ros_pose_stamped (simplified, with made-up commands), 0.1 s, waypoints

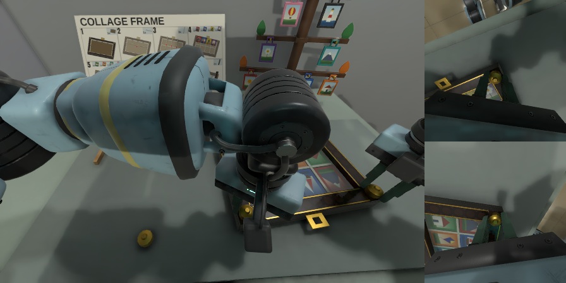R 392 -357 64, 1 0 -100, -91 -42 0, 26. L 377 -87 65, 0 0 -100, 57 82 0, 26. Base. Camera 252 -9 372, 71 -8 -70, -11 -99 0
right_pose: {position: {x: 0.3920, y: -0.3570, z: 0.0642}, orientation: {x: -0.842, y: 0.539, z: -0.004, w: 0.000}}
right_gripper: {position: 0.0259}
left_pose: {position: {x: 0.3772, y: -0.0871, z: 0.0649}, orientation: {x: -0.300, y: -0.954, z: -0.001, w: 0.003}}
left_gripper: {position: 0.0259}
base: {forward: 0.0000, left: 0.0000, turn_left: 0.000}

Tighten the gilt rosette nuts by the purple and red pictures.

right_pose: {position: {x: 0.3914, y: -0.3576, z: 0.0644}, orientation: {x: -0.595, y: 0.804, z: -0.001, w: 0.003}}
right_gripper: {position: 0.0190}
left_pose: {position: {x: 0.3776, y: -0.0867, z: 0.0655}, orientation: {x: -0.616, y: -0.787, z: -0.001, w: 0.006}}
left_gripper: {position: 0.0190}
base: {forward: 0.0000, left: 0.0006, turn_left: 0.000}
